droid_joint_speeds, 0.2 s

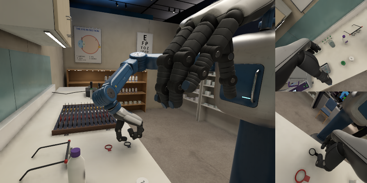R joints 90 33 -111 87 -59 92 47, 627 -192 34, -2 2 -100, -100 -1 2, 12, tips 24 43 155, 25 91 156, 9 62 105, -14 57 94, -30 55 85. L joints 94 59 -69 128 72 -93 65, 630 238 372, 0 0 -100, -100 0 0, 136, tips 21 16 175, 30 -149 177, 6 -149 178, -18 -150 173, -40 -147 146. Torso joints 454. Camera 842 454 421, -35 -92 -19, -94 35 4

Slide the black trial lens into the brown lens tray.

[-0.11, -0.03, -0.02, -0.06, -0.07, -0.07, -0.05, 0.91, 0.000, 0.000, 0.000, 0.000, 0.000, 0.000, 0.000, 0.000, 0.000, 0.000, 0.000, 0.000, 0.000, 0.000, 0.000, 0.00, 0.00, 0.00, 0.00, 0.00, 0.00, 0.00, 0.00, 0.000, 0.000, 0.000, 0.000, 0.000, 0.000, 0.000, 0.000, 0.000, 0.000, 0.000, 0.000, 0.000, 0.000, 0.000, 0.000]
